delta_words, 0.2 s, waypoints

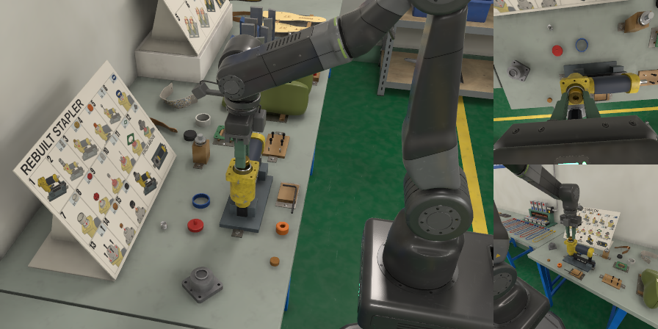R -5 695 899, 0 100 0, 20 0 98, 28. Base. Camera 1673, 0 62 78, 100 -1 0

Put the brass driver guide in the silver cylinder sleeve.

R down 7 tipaway 0 close 2
